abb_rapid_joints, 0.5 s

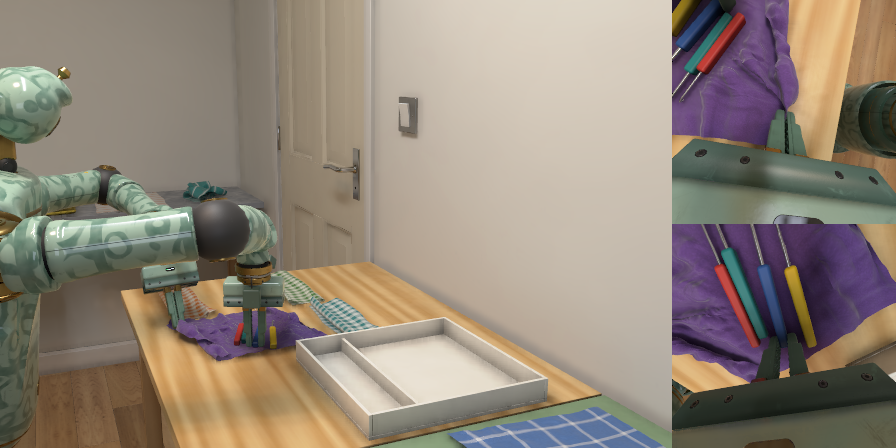R joints 115 18 -107 90 -109 89 -23, 554 -62 16, -1 0 -100, 91 -41 -1, 12. L joints 106 51 -103 129 -111 58 -29, 436 89 19, 4 -50 -87, -100 0 -5, 2. Torso joints 169. Base. Camera 189 -1307 521, 39 90 -21, 92 -40 -1
T_ROB_R: MoveAbsJ [114.5,18.3,-107.4,89.8,-108.6,89.3,-22.9], vmax, fine, tool0;
T_ROB_R: g_MoveTo 12.1;
T_ROB_L: MoveAbsJ [106.5,50.6,-103.0,129.0,-110.6,58.5,-28.9], vmax, fine, tool0;
T_ROB_L: g_MoveTo 2.0;
Set_torso [168.8];
Set_base [0.0,0.0,0.0];

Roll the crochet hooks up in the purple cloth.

T_ROB_R: MoveAbsJ [116.9,18.7,-106.6,90.4,-107.4,91.4,-23.9], vmax, fine, tool0;
T_ROB_R: g_MoveTo 9.5;
T_ROB_L: g_MoveTo 3.9;
